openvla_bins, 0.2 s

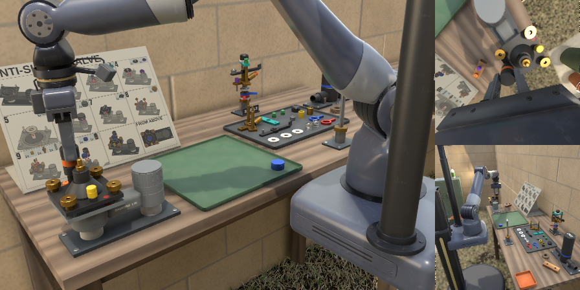R -265 9 758, 4 93 38, 33 34 -88, 31. Base. Camera 443, -4 -93 -37

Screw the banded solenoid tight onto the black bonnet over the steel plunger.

128 128 128 127 129 127 94 128 128 128
